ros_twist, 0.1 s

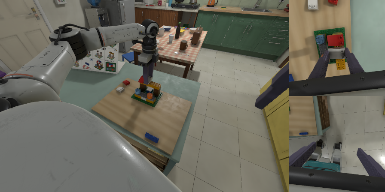R 363 -84 370, 0 0 -100, 0 -100 0, 128. L 539 381 118, 0 0 -100, 97 23 0, 47. Base. Head 41 45. Camera 131 53 511, 53 46 -71, 66 -75 0

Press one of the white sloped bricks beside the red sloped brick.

right_twist: {linear: {x: 0.000, y: 0.000, z: 0.000}, angular: {x: 0.00, y: 0.00, z: 0.00}}
right_gripper: {position: 0.128}
left_twist: {linear: {x: 0.000, y: 0.000, z: 0.000}, angular: {x: 0.01, y: 0.00, z: -0.04}}
left_gripper: {position: 0.036}
cmd_vel: {linear: {x: 0.000, y: 0.000}, angular: {z: 0.00}}
head: {pan: 0.00, tilt: 0.00}
